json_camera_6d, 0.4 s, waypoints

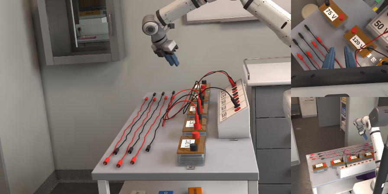R 129 -154 1823, 48 67 57, 68 12 -72, 21. Camera 516, -9 -97 -25
{"arm": {"position": [0.129, -0.154, 1.823], "rotation": [0.548, -0.735, 0.400, 0.683, 0.117, -0.721], "gripper": 0.021}}

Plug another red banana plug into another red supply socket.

{"arm": {"position": [0.125, -0.121, 1.912], "rotation": [0.215, -0.883, 0.417, 0.908, 0.024, -0.417], "gripper": 0.021}}
